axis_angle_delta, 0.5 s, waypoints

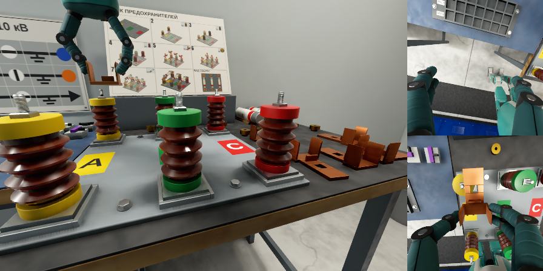R 586 -22 183, 0 -1 -100, -18 -98 1, 45, tips 0 -31 145, 12 31 146, -12 31 146. L 478 406 298, -1 0 -100, 0 -100 0, 126, tips 0 75 145, 12 -74 147, -12 -74 147. Base. Camera 180 -43 144, 85 -44 -29, -46 -89 0

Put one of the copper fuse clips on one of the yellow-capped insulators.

right position: 0.4 1.3 -0.1; rotation: -0.31 -0.95 0.05 1.1; gripper: 3.1; thumb: 0.0 3.2 -1.2; index: 0.0 -2.6 -0.8; middle: 0.0 -2.6 -0.8
left position: 0.0 0.0 0.0
base: 0.0 0.0 0.0
